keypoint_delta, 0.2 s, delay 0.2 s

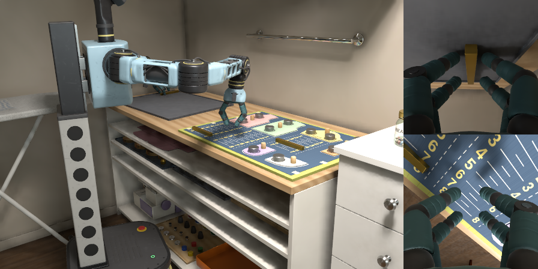R 102 423 1461, -11 99 2, 98 12 -15, 22, tips 18 -19 131, 19 19 131, -19 19 131, -19 -19 131. L -246 475 2370, 45 82 34, -61 0 79, 26, tips 18 21 131, 19 -21 131, -19 -21 131, -19 21 131. Base. Camera 506, -1 31 95, 100 4 0

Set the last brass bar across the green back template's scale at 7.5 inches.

R500500500t500500500i500501500m500500500r500500500 L500501500516501481484501521t500489500i500510500m500510500r500490500 B500500500
